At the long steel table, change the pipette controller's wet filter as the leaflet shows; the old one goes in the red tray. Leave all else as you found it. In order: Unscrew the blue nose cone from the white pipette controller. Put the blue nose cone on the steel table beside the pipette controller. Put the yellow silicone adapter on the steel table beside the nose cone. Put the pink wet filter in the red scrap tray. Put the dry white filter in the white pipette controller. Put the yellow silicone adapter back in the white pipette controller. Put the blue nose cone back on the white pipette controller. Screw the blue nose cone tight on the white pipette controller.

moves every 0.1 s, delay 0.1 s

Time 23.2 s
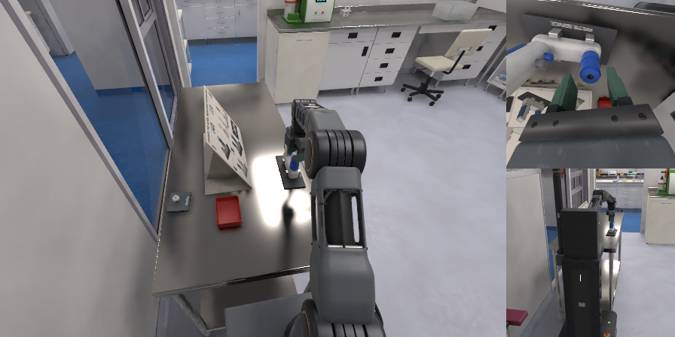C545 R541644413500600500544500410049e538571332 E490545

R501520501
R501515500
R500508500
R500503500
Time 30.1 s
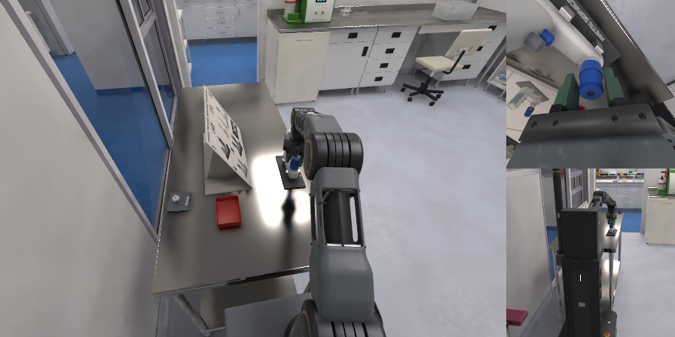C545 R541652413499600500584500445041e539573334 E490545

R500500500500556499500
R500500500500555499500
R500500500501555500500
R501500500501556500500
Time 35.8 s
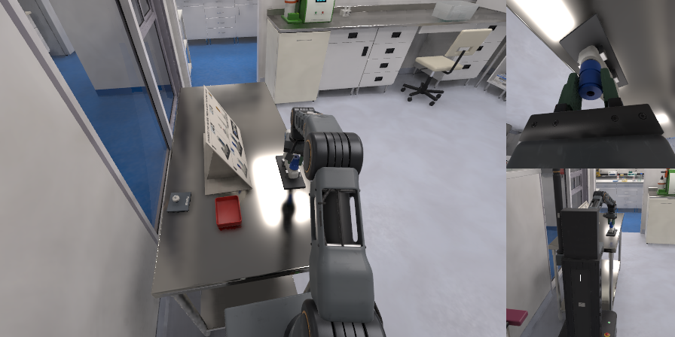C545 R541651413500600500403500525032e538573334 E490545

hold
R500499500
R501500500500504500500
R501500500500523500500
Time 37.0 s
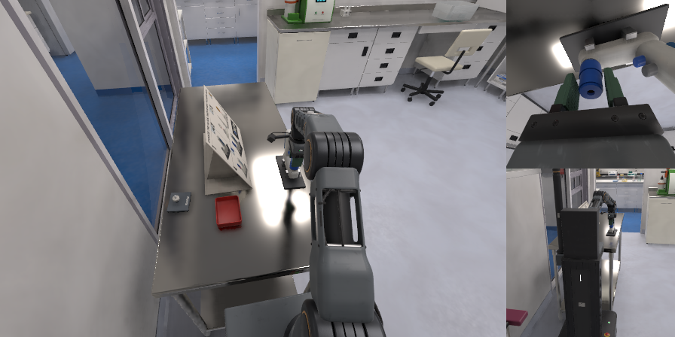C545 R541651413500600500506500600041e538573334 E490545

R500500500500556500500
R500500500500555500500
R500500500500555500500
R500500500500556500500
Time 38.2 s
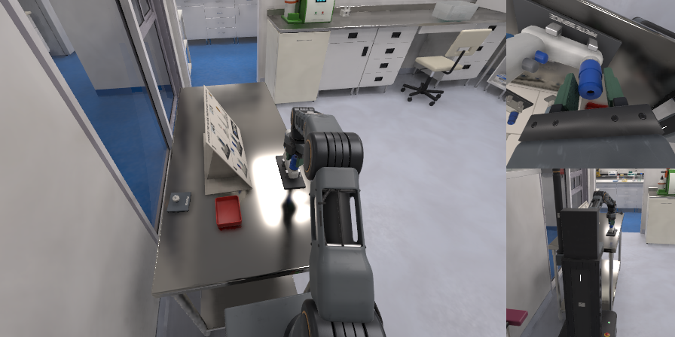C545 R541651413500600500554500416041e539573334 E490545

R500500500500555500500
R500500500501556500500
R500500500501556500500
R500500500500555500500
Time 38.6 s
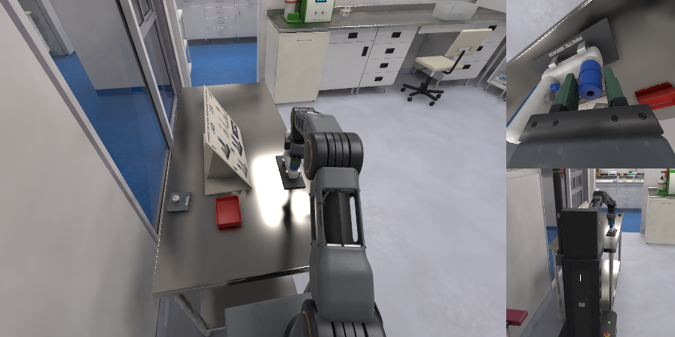C545 R541651413500600500474500403041e538573334 E490545

R500501500500556500500
R500500500501556500500
R500499500501552500500
R500500500500533500500
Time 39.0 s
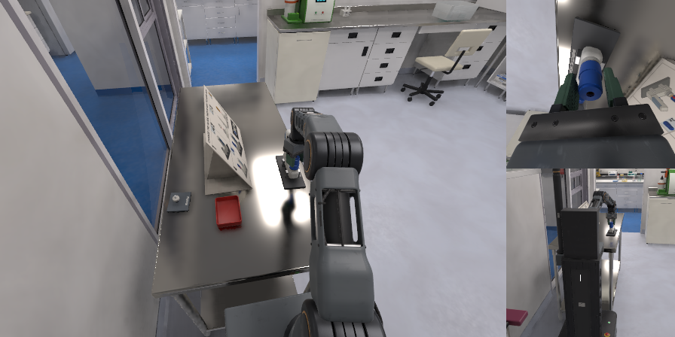C545 R541652413500600500411500454041e538573334 E490545

R500501500500512500500
R500500500
hold
R500500500500499500460
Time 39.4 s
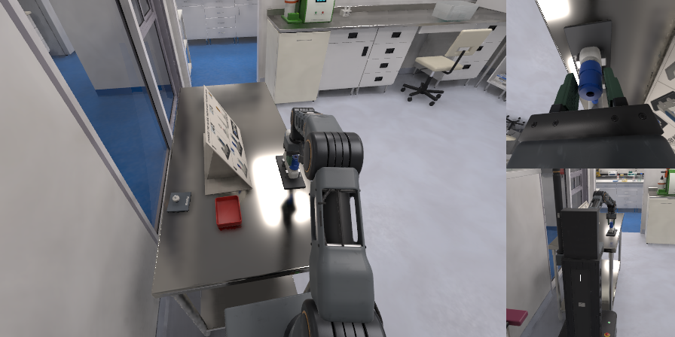C545 R541652413500600500402500482041e538573334 E490545

hold
hold
hold
hold
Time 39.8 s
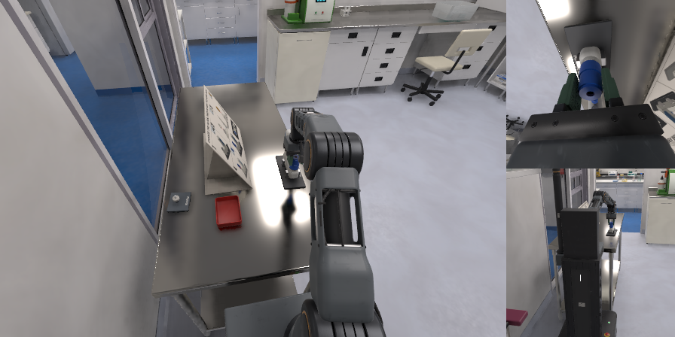C545 R541652413500600500402500481033e538573334 E490545

hold
R500500500500497500500
R500500500500477500500
R500500500500456500500
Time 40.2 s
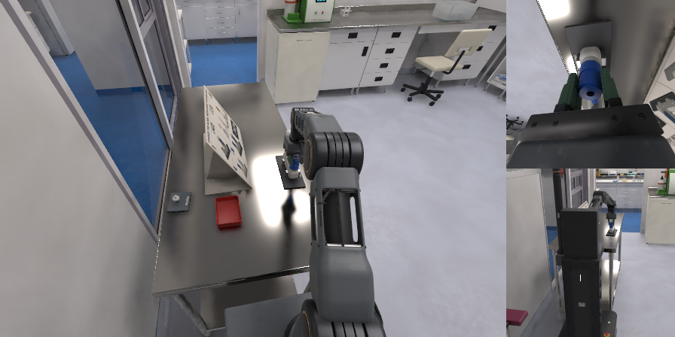C545 R541652413500600500402500480032e538573334 E490545

R500499500499446500500
R499499500499445500500
R499499500500444500500
R500499500499444500500
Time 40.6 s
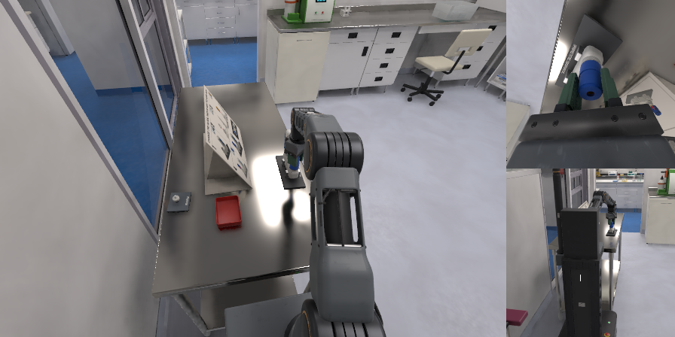C545 R541651413500600500441500419032e538573334 E490545

R500499500499445500500
R500499500499444500500
R500499500499444500500
R500499500499444499500
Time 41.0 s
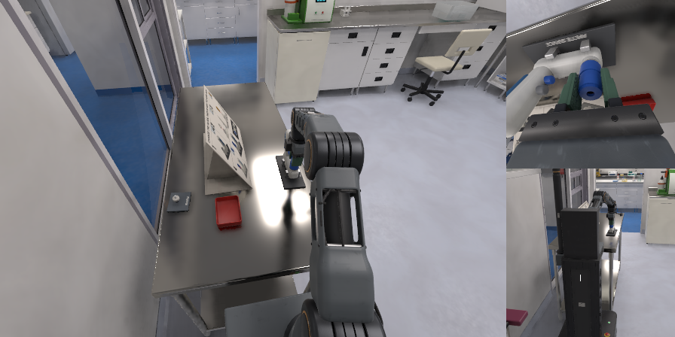C545 R541651413500600501520501402032e539573334 E490545

R499499500499444499500
R499499500499444499500
R500499500500444499500
R500499500500444499500
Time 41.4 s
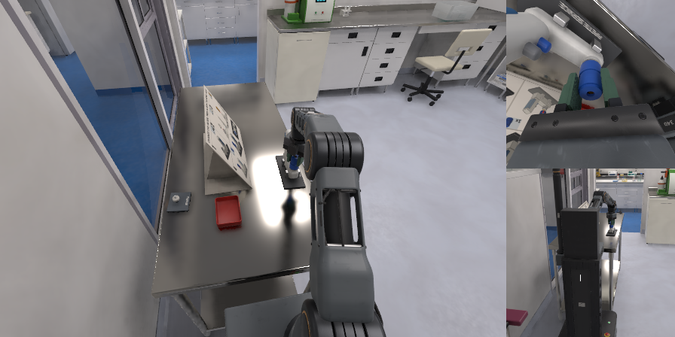C545 R541651413499600500586501449032e538573334 E490545

R500499500500444499500
R500499500500445499500
R500499500500444499500
R500499500500444499500
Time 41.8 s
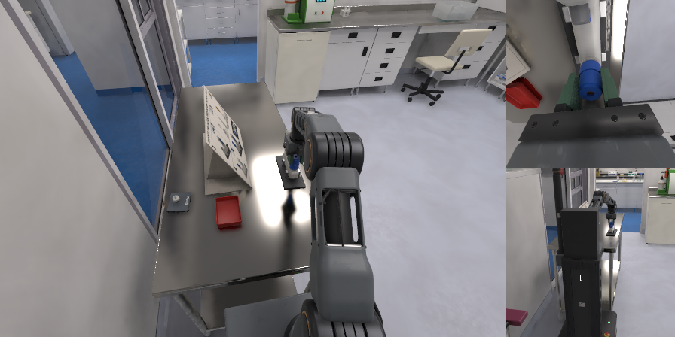C545 R541651413499600500596501529032e539573334 E490545

R500499500500444499500
R500499500500445499500
R500499500500444499500
R500499500500444499500
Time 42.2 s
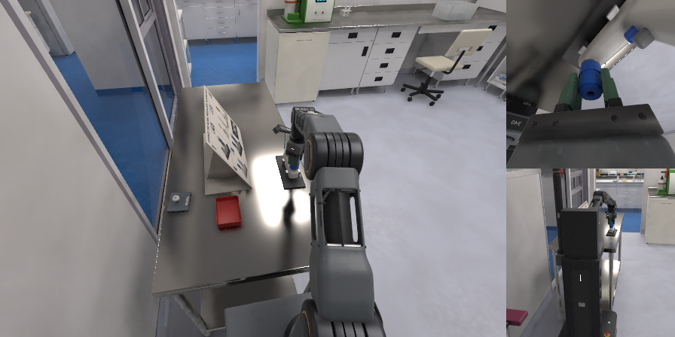C545 R541651413499600499543501590032e539573334 E490545

R500499500500444500500
R500499500501444500500
R500499500501444500500
R500499500500444500500
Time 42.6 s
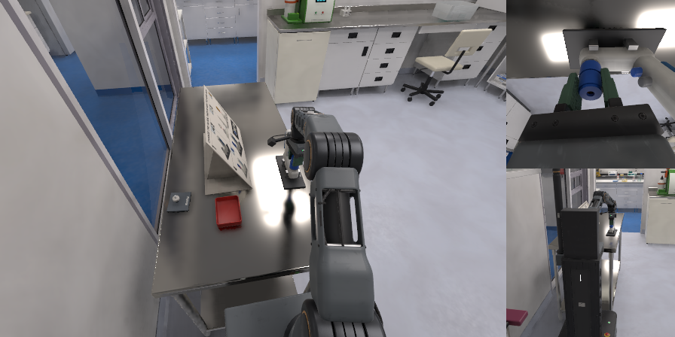C545 R541651413500600500461500592032e539573334 E490545

R500499500500444500500
R500499500500448500500
R500499500500467500500
hold
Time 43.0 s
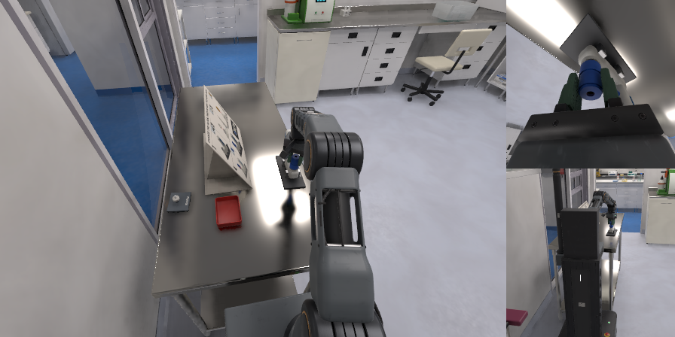C545 R541651413500600500406500535032e538573334 E490545

hold
hold
R500499500500500500515
R500499500500500500509
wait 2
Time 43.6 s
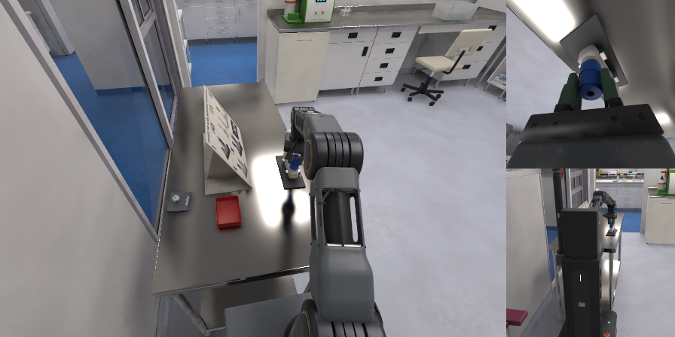C545 R541651413500600500403500525032e538573334 E490545

hold
hold
R500500500500512500500
R500500500500534500500
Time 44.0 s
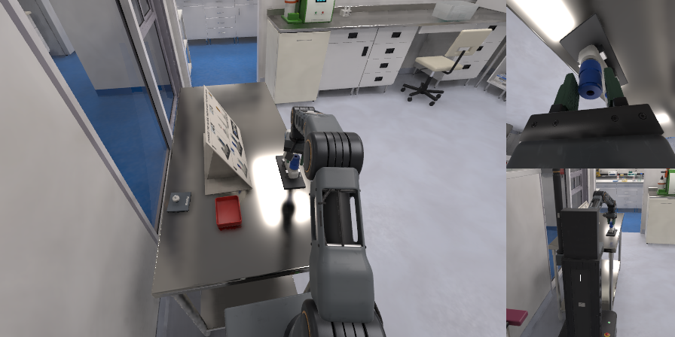C545 R541651413500600500403500525041e538573334 E490545

R500500500500550500500
R501500500500555500500
R501500500501556500500
R500500500501556500500
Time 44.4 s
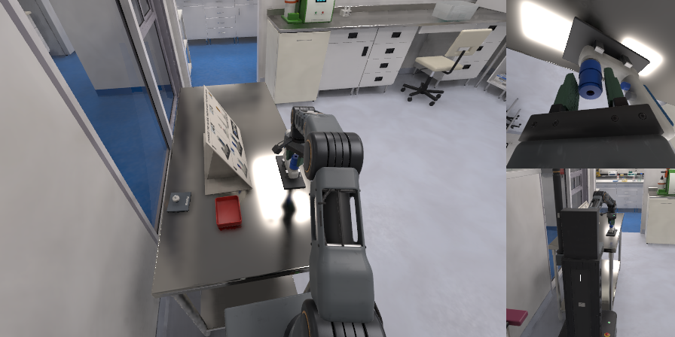C545 R541651413500600500438500578041e539573334 E490545

R499500499500556500500
R500500500500555500500
R500500500500555500500
R500500500500556500500
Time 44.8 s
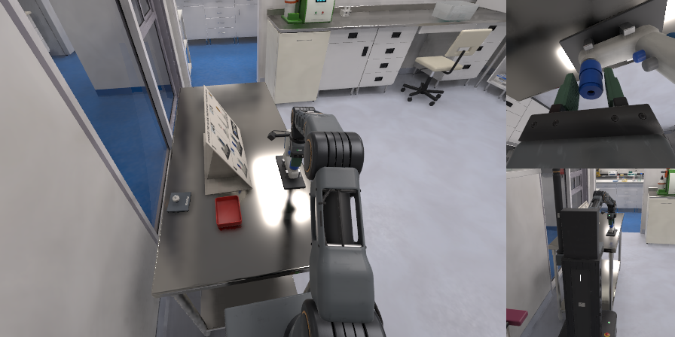C545 R541651413500600500516500599041e539573334 E490545

R500500500500556500500
R500500500500556500500
R500500500500556500500
R500500500500556500500
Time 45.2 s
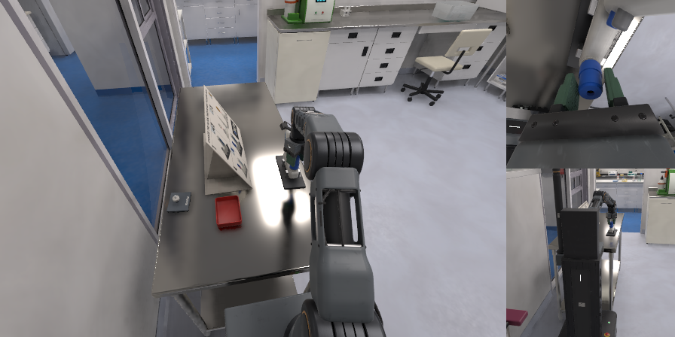C545 R541651413500600500584500554041e539573334 E490545

R500500500500555500500
R500500500501555500500
R500500500501556500500
R500500500500556500500
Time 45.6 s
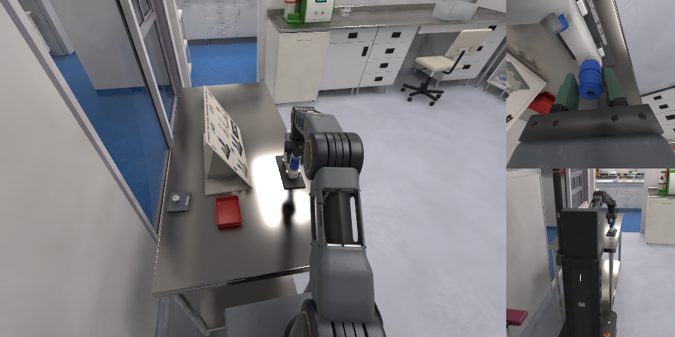C545 R541651413500600500597500474041e539573334 E490545

R500500500500556500500
R500500500500556500500
R500500500501555500500
R500500500501556500500
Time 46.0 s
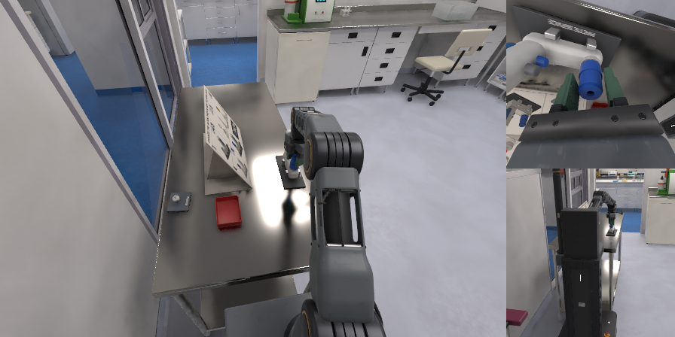C545 R541651413500600500545500411041e538573334 E490545

R500500500500556500500
R500500500500555500500
R500500500500556500500
R500500500501556500500
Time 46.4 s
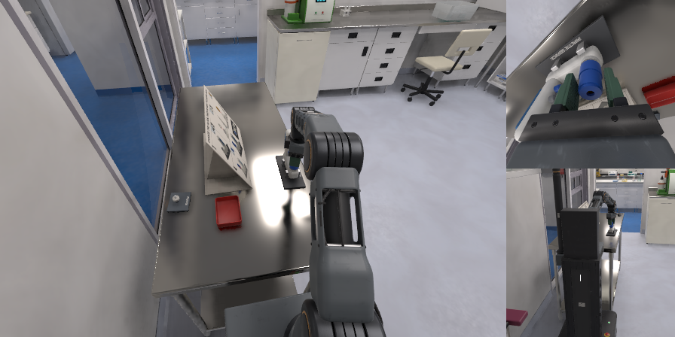C545 R541651413500600500464500407041e539573334 E490545

R500500500501555500500
R500500500500555500500
R500500500500543500500
R500500500500522500500
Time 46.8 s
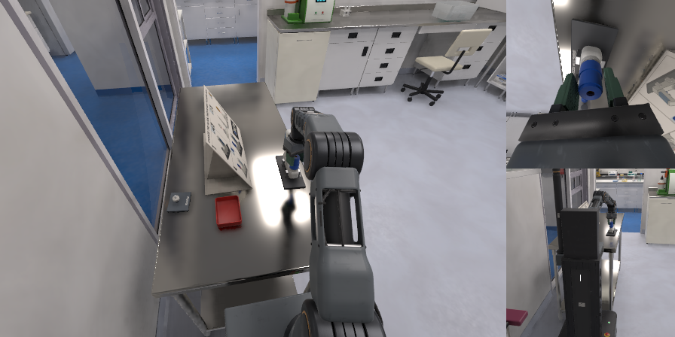C545 R541651413500600500407500463041e539573334 E490545

hold
hold
hold
hold
hold
